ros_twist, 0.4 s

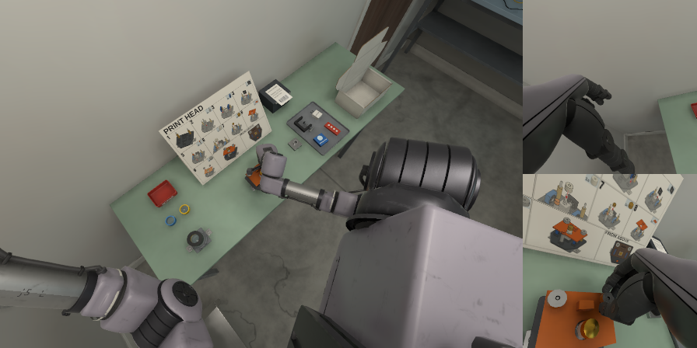R 336 -411 932, 0 1 -100, 59 -81 -1, 14, tips 14 32 124, 22 60 125, 5 61 125, -12 42 56, -28 39 52. L 606 141 1349, 0 0 -100, -100 0 0, 96, tips 15 12 123, 26 -105 124, 5 -106 125, -16 -106 122, -40 -102 103. Base. Head -66 68. Camera 183 -52 1764, 15 -34 -93, -92 -40 0

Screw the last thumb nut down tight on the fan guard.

right_twist: {linear: {x: 0.000, y: -0.003, z: -0.001}, angular: {x: 0.00, y: -0.02, z: -2.11}}
right_gripper: {position: 0.000}
right_thumb: {thumb_x: 0.000, thumb_y: 0.000, thumb_z: 0.000}
right_index: {index_x: 0.000, index_y: 0.000, index_z: 0.000}
right_middle: {middle_x: 0.000, middle_y: 0.000, middle_z: 0.000}
right_ring: {ring_x: 0.000, ring_y: 0.003, ring_z: -0.004}
right_little: {little_x: 0.000, little_y: 0.000, little_z: 0.000}
left_twist: {linear: {x: 0.000, y: 0.000, z: 0.000}, angular: {x: 0.00, y: 0.00, z: 0.00}}
left_gripper: {position: 0.096}
left_thumb: {thumb_x: 0.000, thumb_y: 0.000, thumb_z: 0.000}
left_index: {index_x: 0.000, index_y: 0.000, index_z: 0.000}
left_middle: {middle_x: 0.000, middle_y: 0.000, middle_z: 0.000}
left_ring: {ring_x: 0.000, ring_y: 0.000, ring_z: 0.000}
left_little: {little_x: 0.000, little_y: 0.000, little_z: 0.000}
cmd_vel: {linear: {x: 0.000, y: 0.000}, angular: {z: 0.000}}
head: {pan: 0.00, tilt: 0.00}
